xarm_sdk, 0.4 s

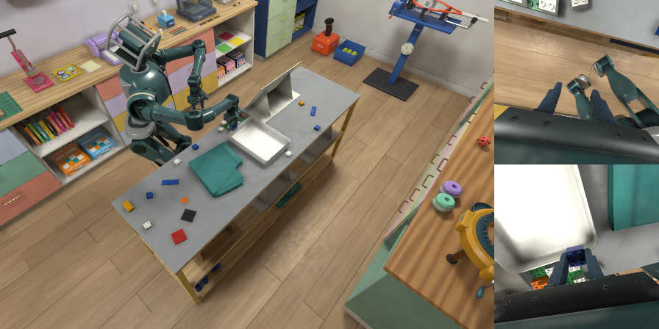R 518 -180 890, 0 1 -100, -84 -55 0, 30. L 309 -12 909, 0 0 -100, -78 -63 0, 54. Base. Camera 427 -1406 2114, 9 60 -80, 99 -14 1
right.set_servo_cartesian([518.0, -179.6, 889.8, -179.8, 0.2, -57.0])
right.set_gripper_position(235)
left.set_servo_cartesian([308.6, -11.7, 909.2, 179.7, -0.1, -51.1])
left.set_gripper_position(420)
base.move(0.0, 0.0, 0.0)

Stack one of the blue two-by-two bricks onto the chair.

right.set_servo_cartesian([551.5, -85.9, 886.4, -179.5, 0.3, -52.2])
right.set_gripper_position(166)
left.set_servo_cartesian([308.8, -11.4, 909.3, 179.8, -0.1, -51.1])
